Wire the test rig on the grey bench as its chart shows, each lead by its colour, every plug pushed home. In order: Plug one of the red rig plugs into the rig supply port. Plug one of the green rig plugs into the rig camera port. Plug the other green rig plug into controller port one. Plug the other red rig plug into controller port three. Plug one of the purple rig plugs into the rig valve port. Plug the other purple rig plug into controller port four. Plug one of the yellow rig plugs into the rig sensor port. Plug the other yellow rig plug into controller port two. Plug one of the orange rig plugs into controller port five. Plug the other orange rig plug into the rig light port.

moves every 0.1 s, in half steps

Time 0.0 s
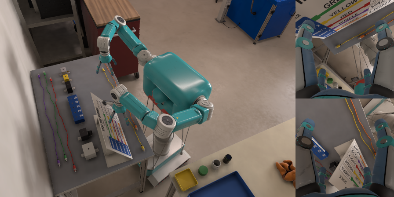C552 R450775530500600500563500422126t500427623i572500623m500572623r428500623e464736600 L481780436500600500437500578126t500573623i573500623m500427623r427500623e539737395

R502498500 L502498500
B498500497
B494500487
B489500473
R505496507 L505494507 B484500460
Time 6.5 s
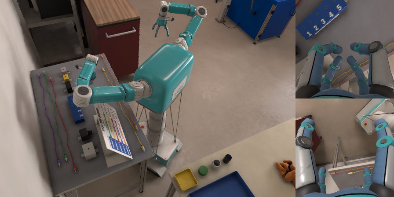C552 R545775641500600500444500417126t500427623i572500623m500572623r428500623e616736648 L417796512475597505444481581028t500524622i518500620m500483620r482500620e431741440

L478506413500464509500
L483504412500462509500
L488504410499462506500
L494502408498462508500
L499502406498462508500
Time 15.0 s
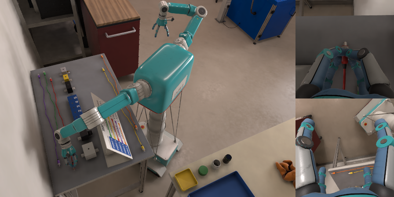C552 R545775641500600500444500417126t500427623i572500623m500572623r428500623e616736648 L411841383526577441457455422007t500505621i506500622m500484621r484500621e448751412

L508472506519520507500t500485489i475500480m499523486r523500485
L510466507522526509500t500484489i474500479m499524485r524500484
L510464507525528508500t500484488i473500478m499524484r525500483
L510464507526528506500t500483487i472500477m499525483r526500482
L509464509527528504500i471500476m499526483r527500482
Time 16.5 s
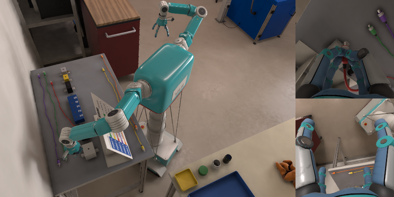C552 R545775641500600500444500417126t500427623i572500623m500572623r428500623e616736648 L417818392501600503409502458005t500503620i506500622m500485621r485500621e481734399

L508474515525528490500
L509476518524528487500
L511476519524528487500m499526483
L511478519522528486500m499526483
L513480520523528485500m499526482
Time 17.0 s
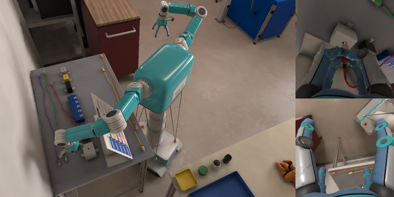C552 R545775641500600500444500417126t500427623i572500623m500572623r428500623e616736648 L420812398516596522403519485005t500503620i506500622m500485621r485500621e479736399

L514482522521528484500m499526482
L515486525520528481500m499526482
L515490525519528480500m499526482
L515494525519528480500m499526482
L513502524519528480500m499526482
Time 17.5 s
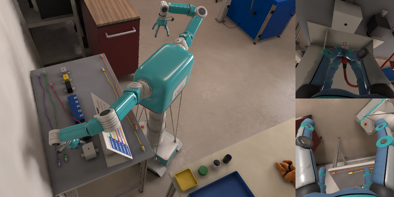C552 R545775641500600500444500417126t500427623i572500623m500572623r428500623e616736648 L425809405539586532408536515005t500503620i506500622m500485621r485500621e471738401

L513512524517528479500m499526482
L511528519515528478500m499526482r527501481
L507540517513528477500m499526482r527501481
L505546512510522480500m499526482r527501481
L504544506507516486500m499526482r527501481
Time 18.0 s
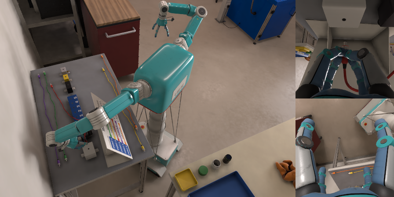C552 R545775641500600500444500417126t500427623i572500623m500572623r428500623e616736648 L427819409562573530423549540005t500503620i506500622m500485621r485500621e456743407

L504528502m499526482r527501481
Lm499526482r527501481
Lm499526482r527501481
Lm499526482r527501481
Lm499526482r527501481
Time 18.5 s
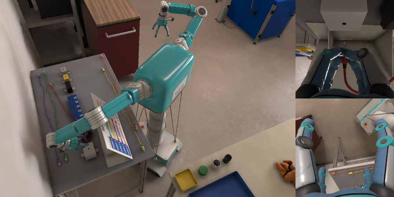C552 R545775641500600500444500417126t500427623i572500623m500572623r428500623e616736648 L427821409563572529424550542005t500503620i506500622m500485621r485500621e453745409

L500500500m499526482r527501481
L504516500497500501500m499526482r527501481
L509532500495500502500m499526482r527501481
L509538500m499526482r527501481
L504534500m499526482r527501481
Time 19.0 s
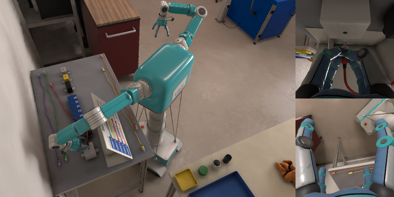C552 R545775641500600500444500417126t500427623i572500623m500572623r428500623e616736648 L429828409563573528424550541005t500503620i506500622m500485621r485500621e452747410

L501522498m499526482r527501481
L500512500499500502500m499526482r527501481
Lm499526482r527501481
Lm499526482r527501481
Lm499526482r527501481
